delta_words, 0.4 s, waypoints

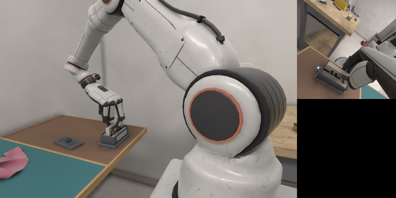R -159 285 700, 5 100 -1, 93 -5 -36, 12, tips 21 50 177, 33 83 178, 9 83 178, -15 61 79, -31 60 72. Base. Camera 1190, 0 23 97, 100 0 0

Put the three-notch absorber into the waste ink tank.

R down 10 tipaway 0 close 12t501512497i499493498m500494497r500501500l501500500 B500500500
